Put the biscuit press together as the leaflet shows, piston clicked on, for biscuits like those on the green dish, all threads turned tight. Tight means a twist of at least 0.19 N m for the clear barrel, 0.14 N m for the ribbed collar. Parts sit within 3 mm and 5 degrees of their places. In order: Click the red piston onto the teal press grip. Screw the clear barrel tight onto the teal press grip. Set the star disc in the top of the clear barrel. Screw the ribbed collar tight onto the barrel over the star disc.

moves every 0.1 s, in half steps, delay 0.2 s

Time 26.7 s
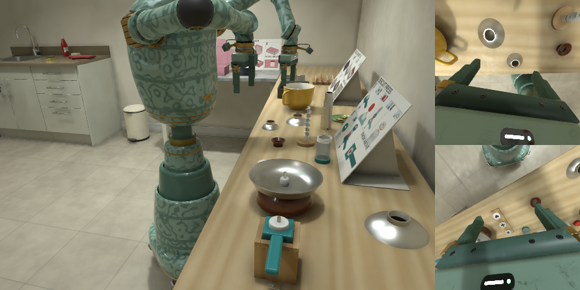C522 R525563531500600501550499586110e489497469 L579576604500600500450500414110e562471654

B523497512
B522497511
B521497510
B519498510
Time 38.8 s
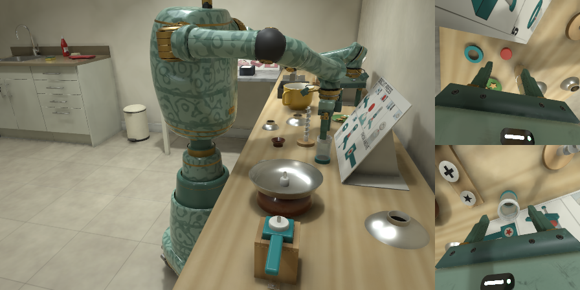C522 R592601509500600500543500590084e534521472 L637599576500600500400500506062e586555625

L499538502
L499522502
hold
hold
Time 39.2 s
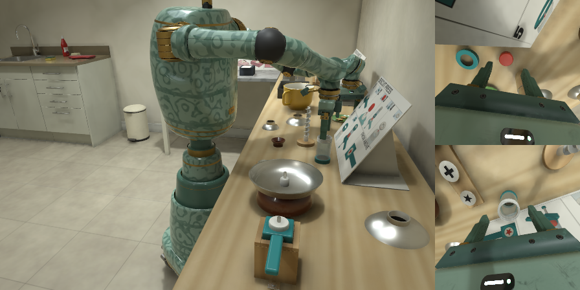C522 R592601509500600500543500590084e534521472 L637610576500600500400500506062e583561624

hold
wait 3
R500512500 L501516503
R501526503 L504532505
R503534504 L504542505
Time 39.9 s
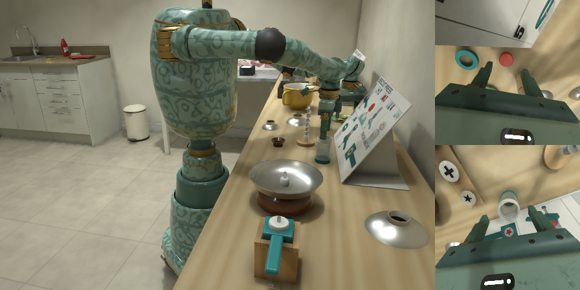C522 R592601509500600500543500590084e534522473 L637610576500600500400500506062e583561624

R503532504 L504540502
R499528502 L499542502
R499518502501498498500 L500538500
L499532502
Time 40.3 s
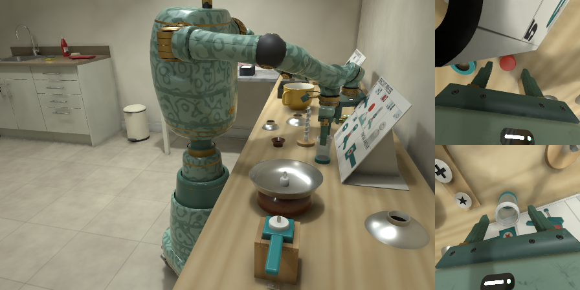C522 R592608509499600500543500590084e535526475 L638619577500600500400500506062e581564622

L499522502
L497512501
hold
hold
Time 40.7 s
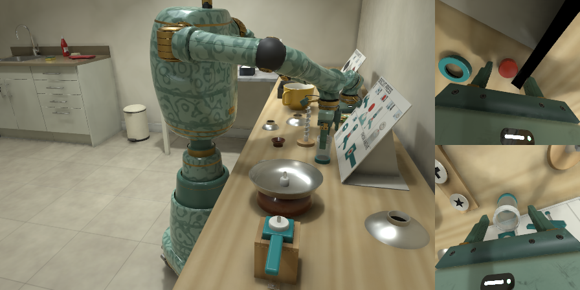C522 R592610509500600500542500591084e535527475 L638625577500600500400500506062e581565621

R500500500500500500460 L500498500500500500460
R500500500500500500460 L500498500500500500460
R498500499500500500460 L500498500500500500460
R498498499500500500460 L500498500500500500490
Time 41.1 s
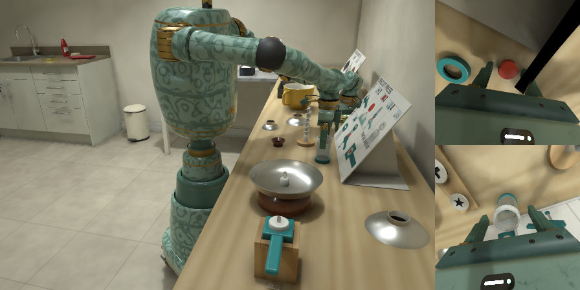C522 R592610509500600500542500591067e535527475 L638626577500600500400500506039e581565621

R498498499500500500490 L498498499500500500490
R500498500500500500490 L498498499500500500490
R499498502500500500490
hold
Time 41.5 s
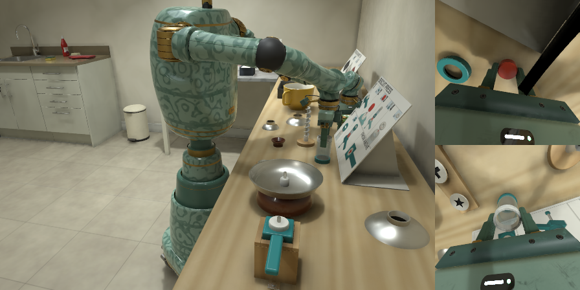C522 R592610509500600500542500591050e535527475 L638625577500600500400500506039e581565621

hold
hold
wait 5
R498476499 L500476500
R498452499 L500452500
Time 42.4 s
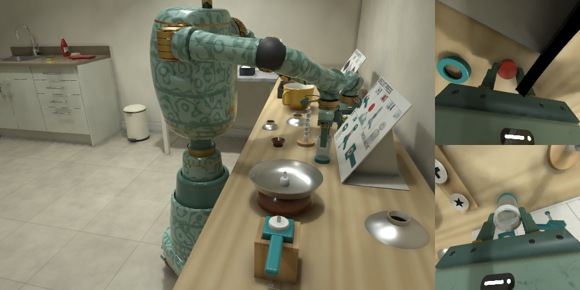C522 R592610509500600500542500591050e535527475 L638625577500600500400500506039e581565621

R500426500 L499432502
R498412499 L499424502
R490402490 L500410500
R478408477 L500400500
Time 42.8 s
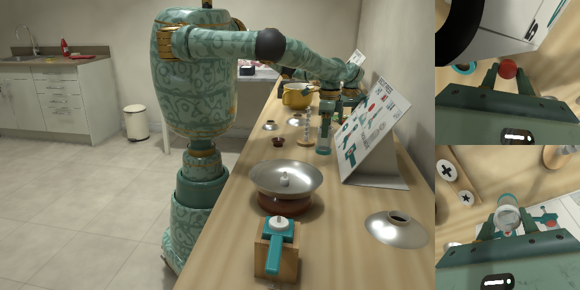C522 R592598509500600500542499591050e534521473 L638615577501600500400501506039e582563623

R459426458499502502500 L499392497
R443446441 L494392494
R434462429 L478402477
R429470424 L462420457
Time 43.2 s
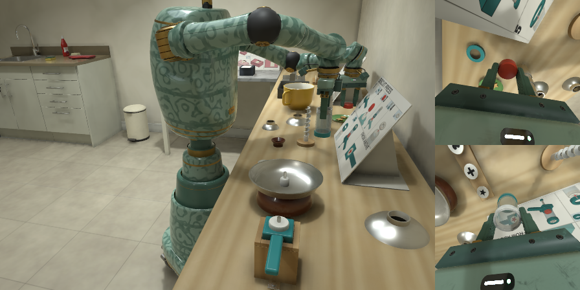C522 R586581503501600500542500591050e529509466 L638594577501600500400501506039e586556626

R428474426501500503500 L443452436
R428474426 L430478422
R431474425 L428492419e503496461
R429474424 L426496418e500500453
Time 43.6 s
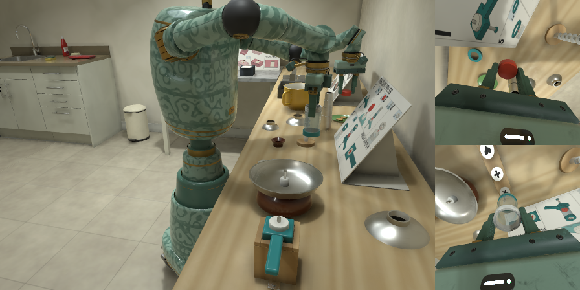C522 R570574485501600500542500591050e510501448 L627580564501600500400501506039e590546623

R435474431 L426496418500500500500e499498450
R441478440 L428496419
R456484454 L431498425
R469490468 L438498433
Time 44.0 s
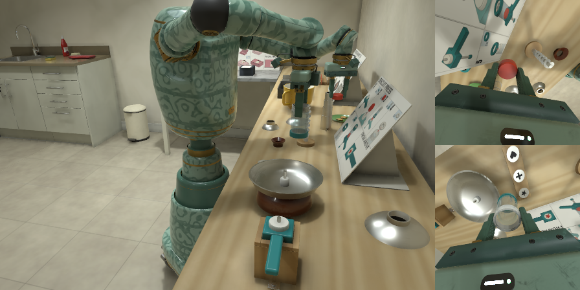C522 R557568470501600500542500591050e493499439 L611579547501600501400500506039e590545612

R484494483 L453498448
L470496466
L483498484
hold
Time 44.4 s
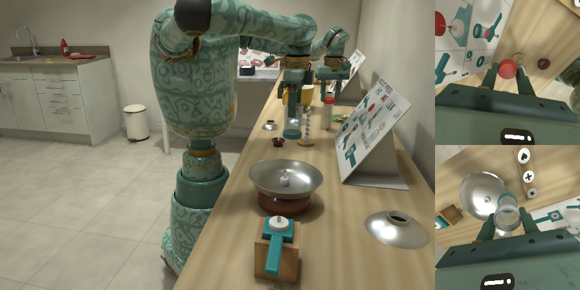C522 R553567466500600500542500591050e488499437 L601579535500600500400500506039e590543603

hold
hold
B501496497
B504486487
B507472475
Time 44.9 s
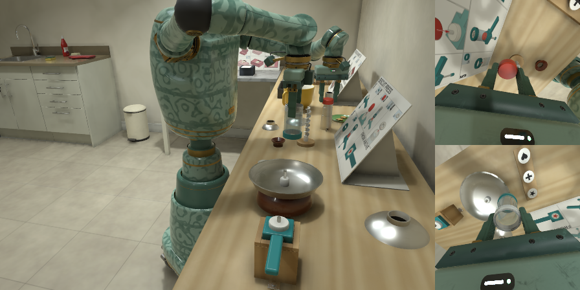C522 R553567466500600500542500591050e487499437 L600579534500600500400500506039e589543602

R496502491503500499500 B510459463
B511450454
L497498496 B512445449
B512445450
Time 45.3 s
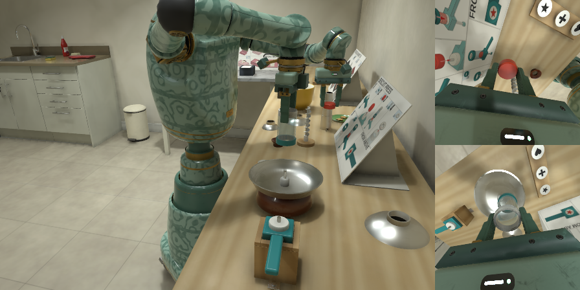C522 R540567446500600500550500587050e469499420 L594579510500600500401500515039e588543574

B512448452
B510457460
B508467470
B505482484
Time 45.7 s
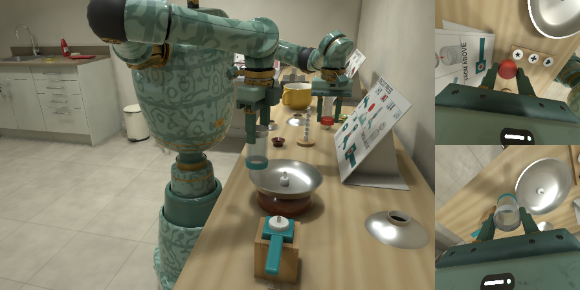C522 R516567415500600501562499578050e443499401 L578579471500600500404500529039e583543537

B503492493
B505491491
B509484484
B514477476
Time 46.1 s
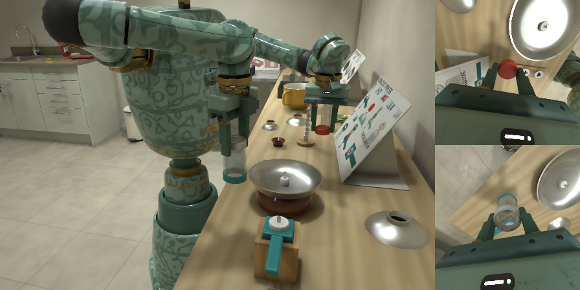C522 R508567407500600500566500576050e436499396 L573579459500600500406500533039e580543527

B518470469
B520465464
B521462462
B522461460
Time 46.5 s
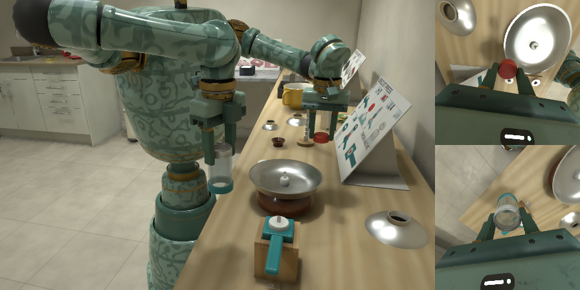C522 R495567391500600500571500570050e422499385 L564579438500600500409500541039e577543503

B522461460
B521464463
B518469468
B515475474
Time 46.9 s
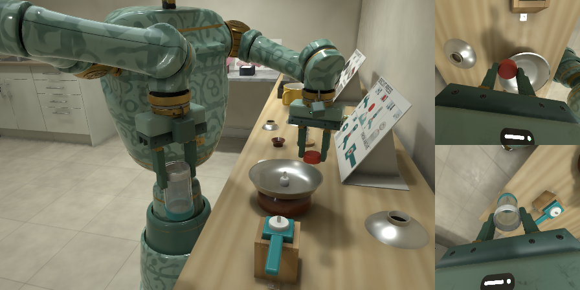C522 R475567369500600500579500561050e401499373 L548579408500600500414500551039e569543471

B511482482
B506490490
hold
hold
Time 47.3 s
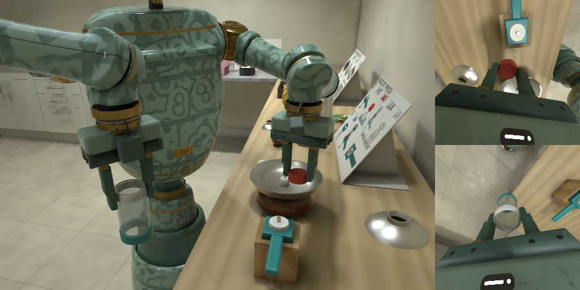C522 R462567358500600500583499556050e392499368 L538579393500600500418500557039e564543457

hold
hold
hold
hold
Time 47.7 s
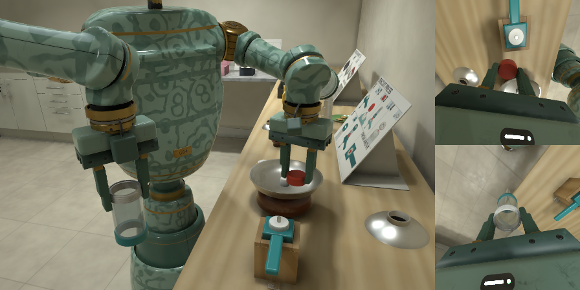C522 R461567358500600500583500556050e391499367 L538579392500600500418500557039e564543456

hold
L490506488
L478512473
L463520458
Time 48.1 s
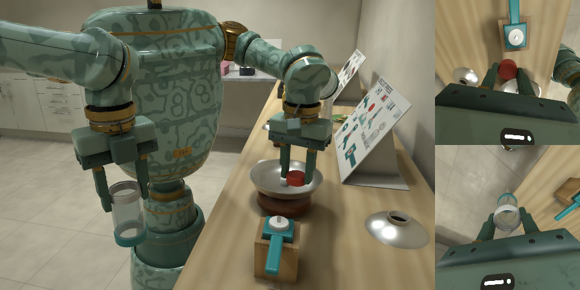C522 R461567358500600500583500556050e391499367 L538579392500600500418500557039e563544455

L456524447
L455524444
L461520450
L468516463
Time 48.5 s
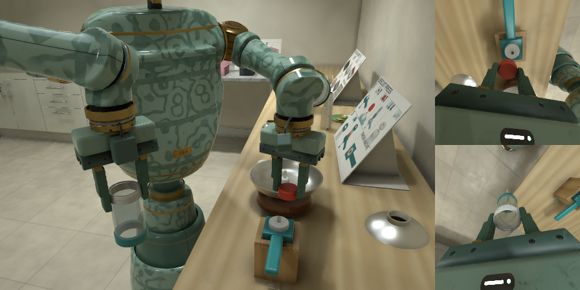C522 R461567358500600500583500556050e391499368 L530584382500600501418499557039e552545446

L477510474
L490504488
L497500496
hold
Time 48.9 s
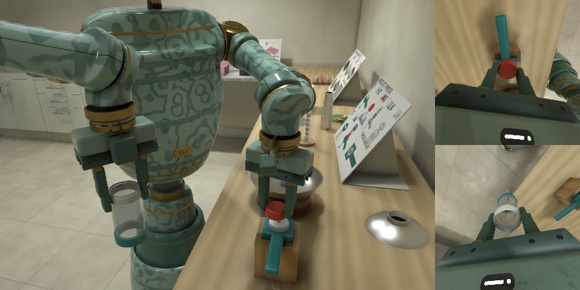C522 R461567358500600500583500556050e391499368 L524587374500600501418500557039e544545442

hold
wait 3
L508506520e515518515
L516514538
L519518542
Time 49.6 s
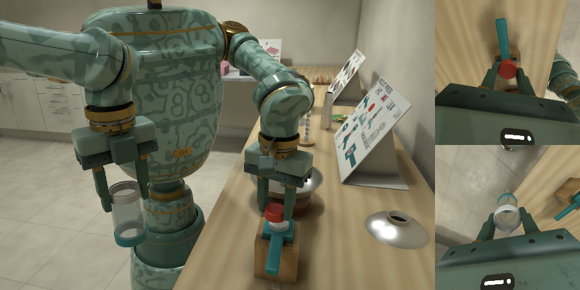C522 R461567358500600500583500556050e391499368 L524587374500600500418500557039e546547443

L514518533
L507520517
L501520507
L499522502
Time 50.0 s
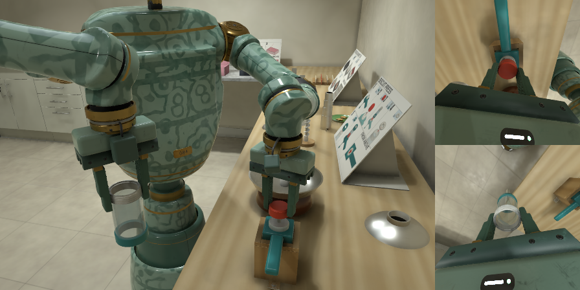C522 R461567358500600500583500556050e391499368 L528591382500600500418500557039e551551449

L500522500
L499522502
L499520502
hold
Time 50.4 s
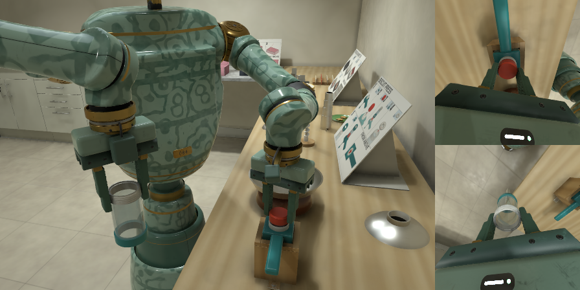C522 R461567358500600500583500556050e391499367 L528596382500600500418500557039e550554449

hold
hold
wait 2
L499502502
L499490502
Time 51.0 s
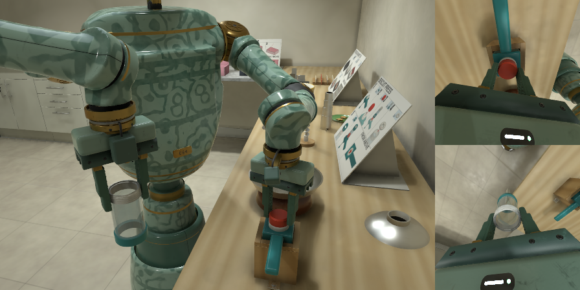C522 R461567358500600500583500556050e391499367 L528596382500600499418501557039e550554450

L499486502
hold
hold
hold
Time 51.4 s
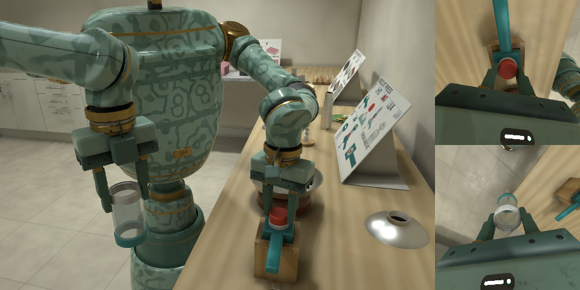C522 R461567358500600500583500556050e391499368 L528595382500600500418500557039e551553449

hold
L500504500
L499508502
L499506502
L500500500500500500521
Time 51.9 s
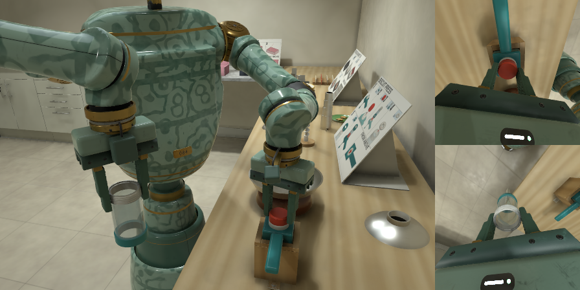C522 R461567358500600500583500556050e391499368 L528596382500600500418500557039e550554449

hold
hold
hold
R504498502 L501496503
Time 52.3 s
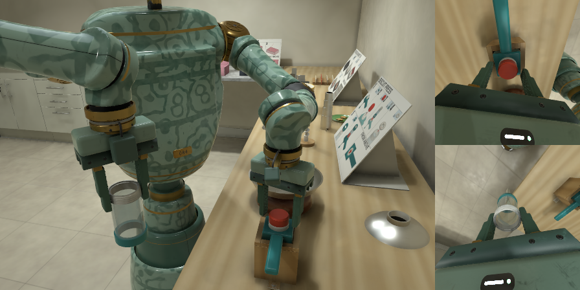C522 R461567358500600500583500556050e391499368 L528596382500600500418500557060e550554449

R521500507 L502478505
R543500509 L509460509
R570500512500498500500 L529456531
R588502517498496499500 L552468555e559492547
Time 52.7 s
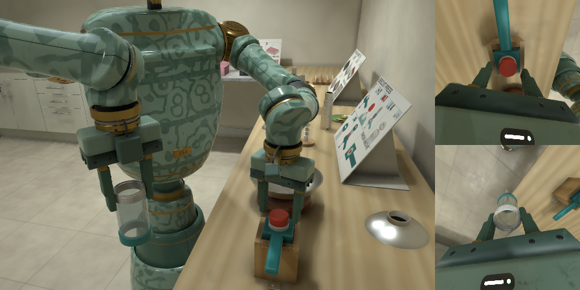C522 R466567359500600500583500555050e396499367 L528592383500600500418500557060e552551450

R601504522 L568482572e567502565
R604502521498498499500 L573494580e568506577
R605502519498498499500 L574500582e563504581
R605502519498496499500 L575500580502500501500e556502586
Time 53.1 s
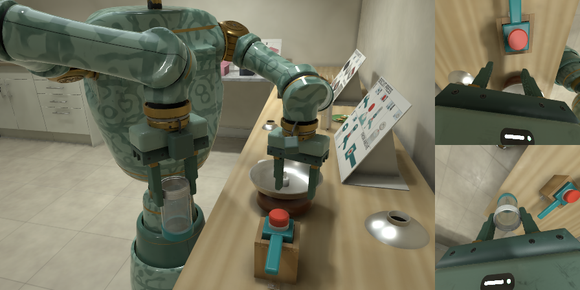C522 R483568362499600500582500557050e410498365 L539587394500600499418501557060e562550458

R604502521 L575500580e549500587
R604502521 L574500582e544498589
R603502519499498497500 L574500582e536498589
R603500519499496497500 L574500582
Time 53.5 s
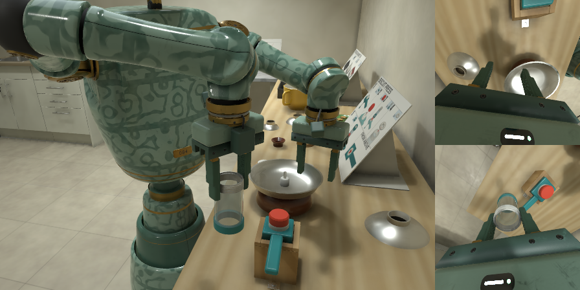C522 R508569367499600500581501558050e438501370 L557587413500600499418501557060e576551481

R599500518 L571500576
R589500516496498498500 L563500569
R566500512496498498500 L547500552
R541498508 L531500535
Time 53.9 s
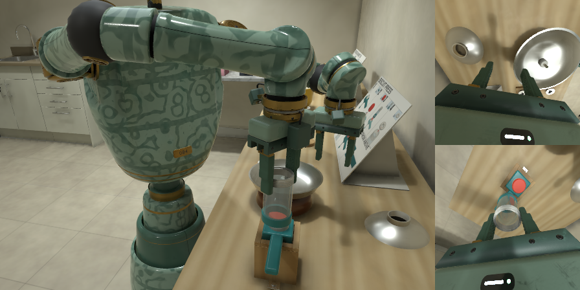C522 R529570371499600501580500560050e459506382 L572587430500600500418500557060e582549499

R520498504 L514498516
L503498506500500500500
hold
R498498499
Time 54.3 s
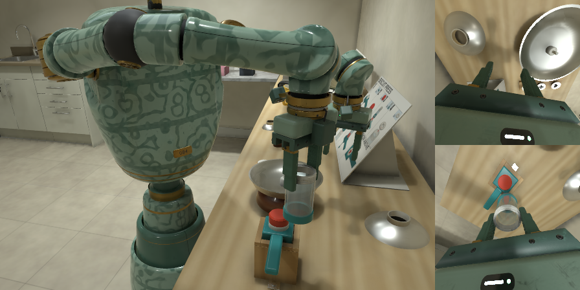C522 R535570373500600500580500560050e465508387 L576587434500600500418500557060e583548505

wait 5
R498500499 L498500499
hold
hold
hold
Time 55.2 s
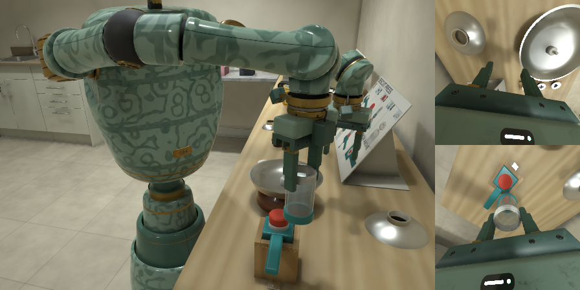C522 R535570372500600500580500560050e464508387 L576587434500600500418500557060e583549504

R494500508500492500500
R490502515500486500500
R488504519500482500500
R487506520502480501500
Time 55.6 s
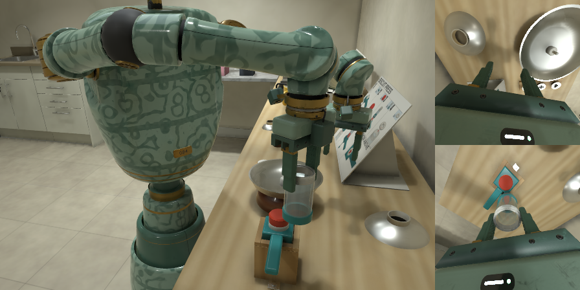C522 R534570374500600499576500564050e463507386 L576587434500600500418500557060e582549504

R486506522502478501500
R486504522502478501500
R486504522500478500500
R487506520500478500500
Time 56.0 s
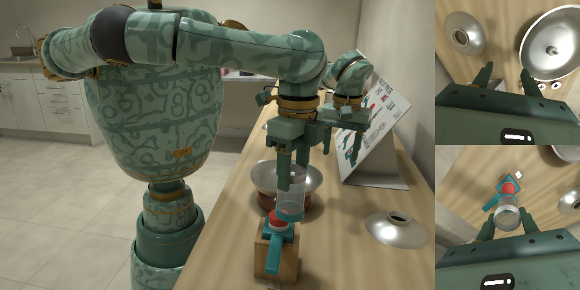C522 R531572378500600500565500576050e460506383 L576587434500600500418500557060e582549504

R487506520502478501500
R487506520502480501500
R492508516500486500500
R495512509500492500500
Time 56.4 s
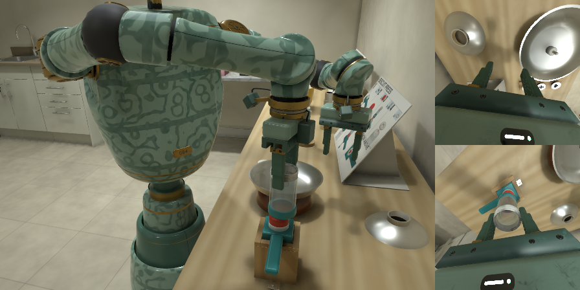C522 R529573382500600500554500584050e458505382 L576587434500600500418500557060e582549504

R496516503
R497520501
R499524502
R499524502
